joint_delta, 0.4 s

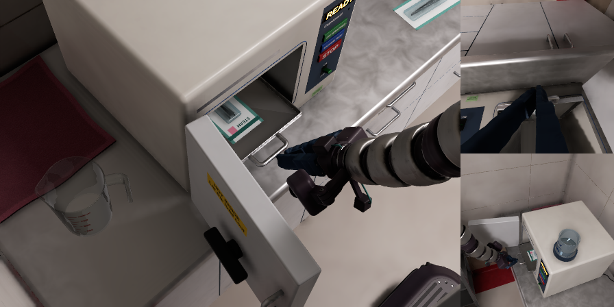R joints -30 19 -16 28 40 -8 13, 591 301 989, 65 7 -76, -11 99 0, 0. Torso joints 397. Camera 266 785 2009, 35 -35 -87, -68 -73 2

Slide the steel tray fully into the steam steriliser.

R564520474479563469436500
